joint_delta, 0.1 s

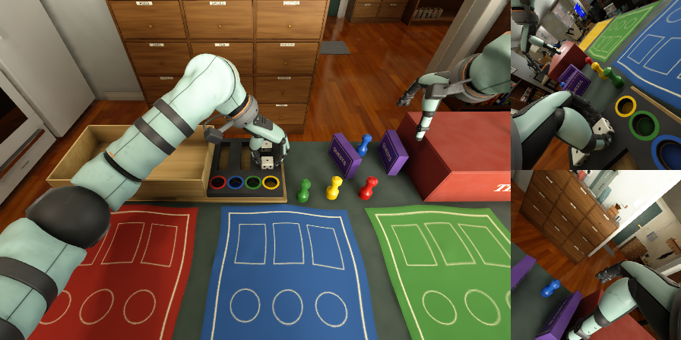R joints 120 87 -95 104 -125 65 -141, 649 -305 126, 10 0 -100, 99 -7 10, 81, tips 13 -10 103, 17 87 105, 3 90 105. L joints 87 24 -34 70 110 -101 -7, 618 -28 35, 0 0 -100, -1 100 0, 22, tips 13 -20 104, 18 -55 105, 3 -55 105. Torso joints 93. Base. Head 0 28. Camera 268 -1 400, 66 0 -75, 0 -100 0

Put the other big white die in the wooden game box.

Rt500500500i500502500m500500500 L500500500500500500500503t500502500i500497500m500498500 B500500500
